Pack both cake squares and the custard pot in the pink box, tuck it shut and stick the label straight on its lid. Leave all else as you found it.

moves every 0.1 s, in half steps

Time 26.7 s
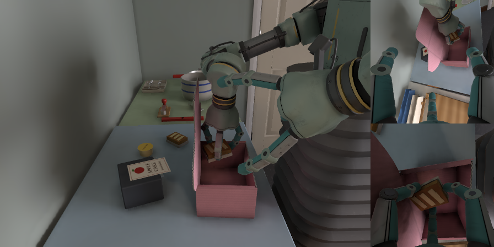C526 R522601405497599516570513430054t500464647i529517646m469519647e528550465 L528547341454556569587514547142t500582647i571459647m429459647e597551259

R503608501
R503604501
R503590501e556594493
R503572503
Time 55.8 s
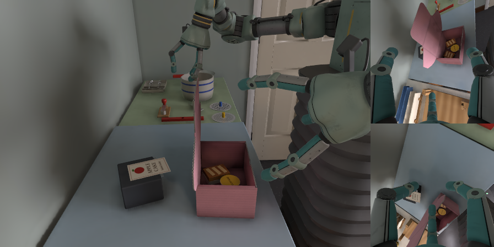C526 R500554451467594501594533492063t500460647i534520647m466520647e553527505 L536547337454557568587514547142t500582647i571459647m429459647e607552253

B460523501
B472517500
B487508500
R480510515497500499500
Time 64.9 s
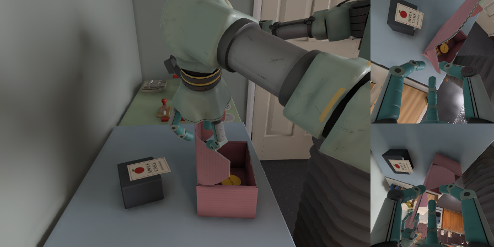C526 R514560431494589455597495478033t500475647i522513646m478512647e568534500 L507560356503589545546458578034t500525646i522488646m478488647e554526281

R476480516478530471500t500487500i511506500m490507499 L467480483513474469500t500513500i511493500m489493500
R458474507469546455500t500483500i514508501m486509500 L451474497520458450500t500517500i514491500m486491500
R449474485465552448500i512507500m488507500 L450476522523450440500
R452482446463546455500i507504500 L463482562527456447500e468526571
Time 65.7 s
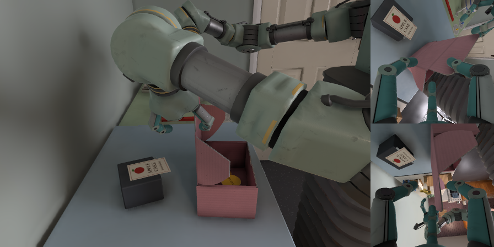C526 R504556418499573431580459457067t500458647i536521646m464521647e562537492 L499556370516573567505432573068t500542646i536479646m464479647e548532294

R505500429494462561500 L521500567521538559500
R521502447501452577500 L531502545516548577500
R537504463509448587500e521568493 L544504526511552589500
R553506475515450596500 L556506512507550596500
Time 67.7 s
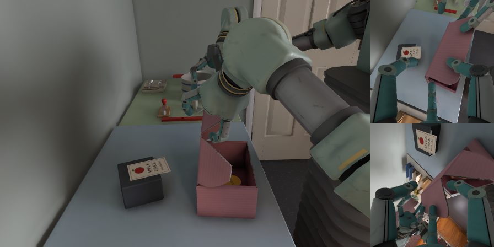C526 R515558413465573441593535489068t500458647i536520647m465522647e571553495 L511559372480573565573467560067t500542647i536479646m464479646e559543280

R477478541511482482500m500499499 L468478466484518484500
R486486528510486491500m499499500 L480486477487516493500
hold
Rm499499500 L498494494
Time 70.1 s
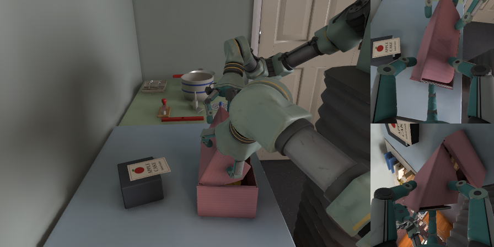C526 R527582410476574437593536506073t500456647i538523647m461523647e583569494 L523582372491574567582467546072t500544646i537478646m462477646e566555277

Ri498500500 Lm508502499
L506506498499502503500t500493499i493504499
Ri499499500m502499500 Li495503499m503502500
Lt500496500i497503500m501500501
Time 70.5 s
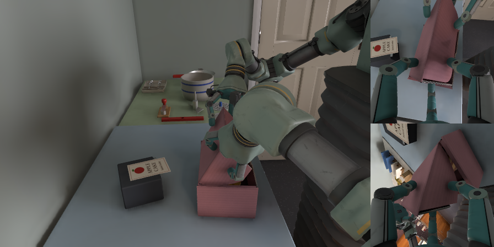C526 R528583410477574437593536508072t500456647i537523647m462523647e584570494 L524583372491574567583469545065t500542646i534481646m467479646e567555276

R502498499m502498499 Lt500497500i498502500m499500501
Ri500498500m501498499 Lt500498500i499501500
R502498499 Lt500499500i499501500m498500500
hold
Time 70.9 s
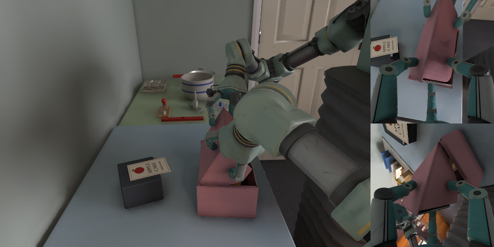C526 R528583410477574437593536508071t500456647i537522647m463522646e584570494 L524583372491574567583469545066t500542647i535481646m465478646e567556276

Li499500500m498500500
Lt500499500
Rm500499500
R504500501501500502500i500499500 L504502499499500503500i499500500
R510512505507496508500 L508514493494504508500
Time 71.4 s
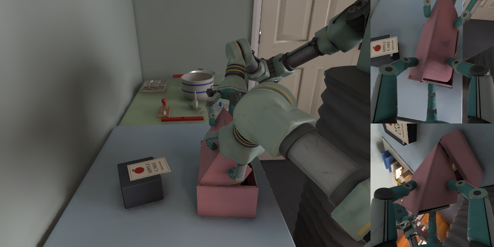C526 R528583410477574437593536508071t500456647i538522647m462522646e584570494 L524583372491574567584469545068t500543647i536480646m464478646e567556276

R518526511513494515500e520518498 L514528485488506516500
R523540514519492521500i500499500 L519542481484508524500m499501500
R525546513522492524500 L521548481482508529500i499500500
R520546510524492524500 L517548482482508529500i498500500
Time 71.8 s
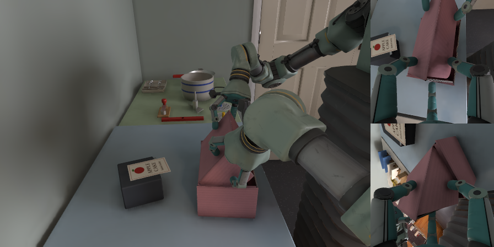C526 R531588412472577442589543514072t500456647i538521647m462522646e588573495 L526588370486577562588480544070t500544647i538480647m463479646e570556274

R515544508523494520500m501499501 L512544486483506524500
R511540507521494512500t500501500i500501500 L509542489482506516500i496500500
R510538505517496501500 L508538491483504505500t500498500
R518530503515494489500t500502500m502499500 L516532491481506493500
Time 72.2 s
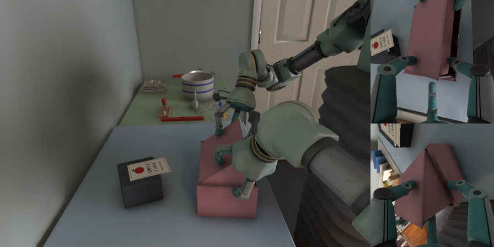C526 R532594413467580449584549522073t500455647i538522647m460522647e591575494 L528594368480580557590493542071t500544647i539479647m463479646e571557273

R527526500514492479500 L525526492482506483500
R535524499512492473500t500503500m502499499 L533524492482508476500
R537524499511492474500 L536524493482508476500
R533524498509494476500t500503499i498499500m503498499 L532526494485506478500
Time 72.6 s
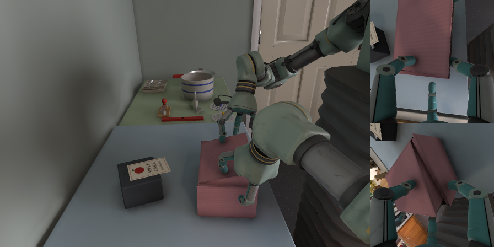C526 R537600413478586454588537528073t500454647i538522647m462522647e587573494 L532599367489586549591489539073t500544647i541476647m463479646e568555275

R525522499507496481500t500506499i493496499m507496499 L524524497488504483500t500497499i494504499
R514514498505498488500t500501500i501500500m499500500 Lt500501499i498501499m499499500
Ri502501500e494506489 L508510500t500502500
Li499500500
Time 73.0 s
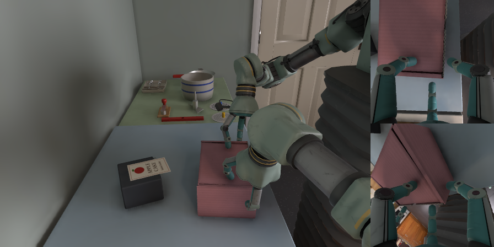C526 R540603413486589457590529531066t500457646i535520646m465520646e586572494 L534602366496589545591484538070t500542646i539478646m463479646e567555276

Rt500499500
Rt500499500
hold
Li497501501
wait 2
R504474505t500505500i496498500m504498500 L505478496t500495500i495502500m504503500
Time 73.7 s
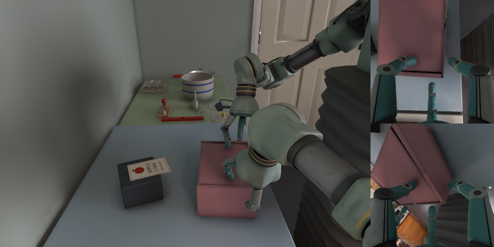C526 R540603413486589457591529531071t500456646i538522646m462522646e586573493 L535602366496589545591484538072t500544647i539478647m463478646e567555276

R503448510501498502500t500512500i490494500m510494500 L506454492497498499500t500488500i489506500m510506500
R482418510503492518500t500512500i490494500m510494500 L497422497491486499500t500488500m510506500e471460509
R455406504506484538500t500512500i490494500m510494500 L487404504483470499500t500487500i489506500m510506500e452446528
R426416492510476558500t500504499i495497499m505497499 L471412515479446494500t500487500i489506500m510506500
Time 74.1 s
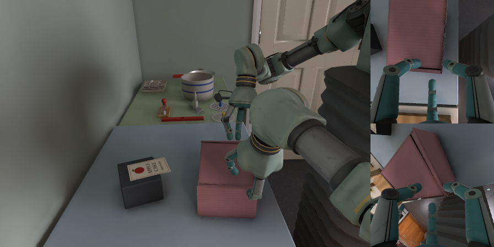C526 R539595414484589457589532533051t500467647i529517646m470517647e582567495 L535596365496590543590485541052t500533647i530483647m471483646e564550276

R405436484512470572500t500514495i483490493m518490493 L455430525477426488500t500487500i489506500m510506500
R393456473514466579500t500501500i498499500m502499500 L441452525485412478500t500487500i489506500m510506500
R389472466514462579500t500511497i487492495m513492495e499560437 L432466524492404469500t500494500i490506500m510506500
R388482464515462575500t500496503i505503504m495503504e505562437 L431476515504408459500t500494500i495503500m505502500
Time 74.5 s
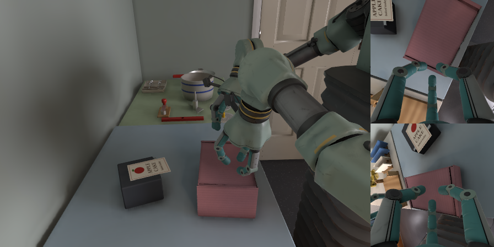C526 R521585411456579457562561550030t500476645i520511644m481511644e580571489 L526585368489595529562484577021t500517647i517490647m483490647e555544286

R391492467513460569500t500505499i493496498m507496498e507554443 L436482510510416453500i495503500m505503500
R393500473513460561500t500494502i507504503m493504503e506540454 L447486504512430452500t500494498i494504497m506503497
R397508478510462553500e496510480 L457490503511444457500t500499500i498501500m502501500
R412510486509466543500e473452527 L473492502509464470500
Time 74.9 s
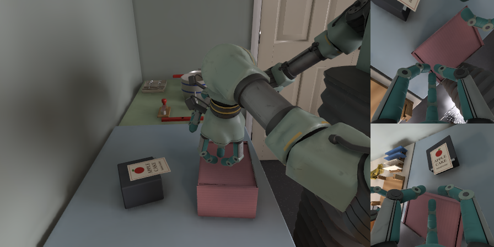C526 R504584406442565451527572564032t500475646i520512645m480511645e580577482 L517583370500595532521469593009t500512646i511494646m489494645e552545293

R428512491506472534500e454394567 L485496500i501499501
R443512499505476528500e442352581 Lt500501500
R451512505503480522500e438336570
R454516508502480520500e437336547
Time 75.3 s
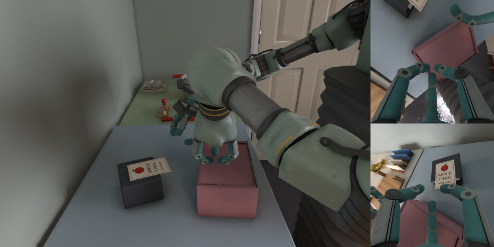C526 R494586404439558446507572569037t500473646i523513646m477513646e572560491 L515583370504594534510466593012t500514647i512493647m488493647e551546294

R457518509502478520500e438344522
R457522511502472520500e441360500
R461524515501468523500e444378482
R473528513496462522500
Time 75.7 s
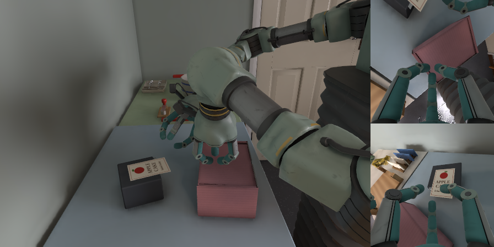C526 R486589404441551438488571569038t500473646i523513646m477513646e564538494 L515583370504594534510466593012t500514647i512493647m488493647e551546294

R490534514493456519500
R512538511488452516500
R530540507485450513500
R538544501482454510500
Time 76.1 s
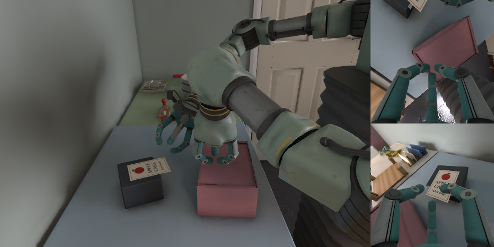C526 R485594406450543425468571562038t500473646i523513646m477513646e560532490 L515583370504594534511466593012t500514647i512493647m488493647e551546294

R541548489483462505500
R531542486486472502500
R521526487
hold
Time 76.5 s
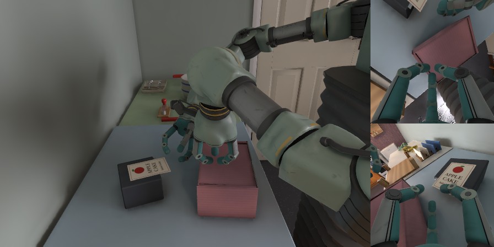C526 R491601404466535413454575548038t500473646i523513646m477513646e559539487 L515583370504594534511466593012t500514647i512493647m488493647e551546294

hold
hold
hold
R487506493e493522479
R473514488e489534464
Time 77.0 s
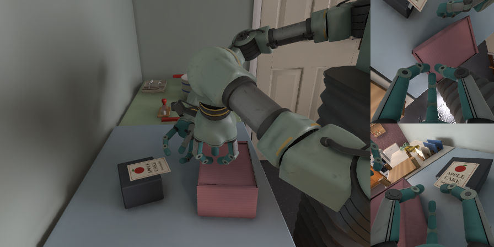C526 R491602404467534412453575547038t500473646i523513646m477513646e559541487 L515583370504594534511466593012t500514647i512493647m488493647e551546294

R459520482e481544445
R454520479501500502500e478542438
R454514481e478534436
R460506485e480528443
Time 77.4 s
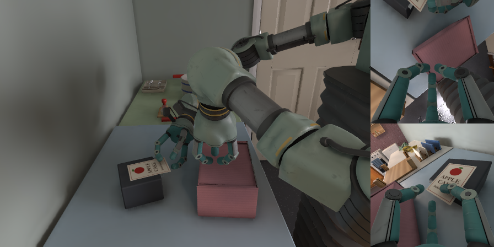C526 R485605402467534412453575547038t500473646i523513646m477513646e557546479 L515583370504594534511466593012t500514647i512493647m488493647e551546294

R474500489500500500500
hold
hold
hold
